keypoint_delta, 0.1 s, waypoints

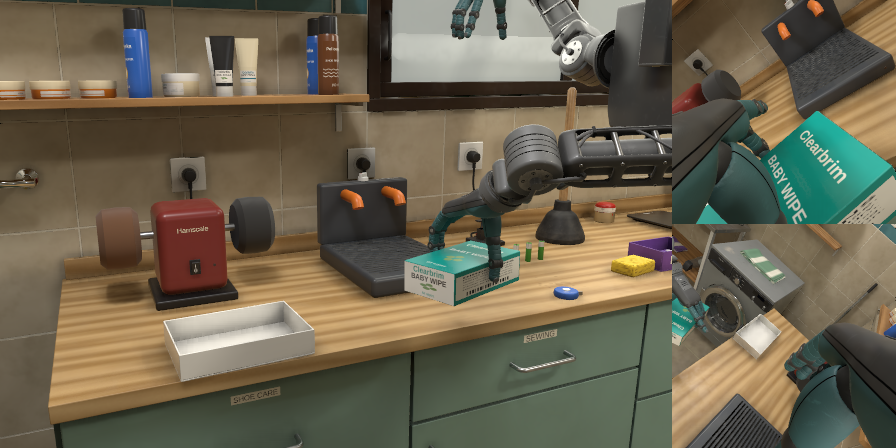R 320 -99 1322, 0 100 0, -82 0 -57, 96, tips 15 -12 123, 21 106 124, 4 106 125, -13 107 122. L 207 281 911, -8 99 13, 50 15 -85, 96, tips 17 15 121, 26 -141 100, 3 -93 128, -13 -90 125. Base. Camera 450, 0 23 97, 100 1 0

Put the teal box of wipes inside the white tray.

R499500500503499498501500501 L500499500499500500500500500t495491502i500500501m501510499r502512500 B523500490
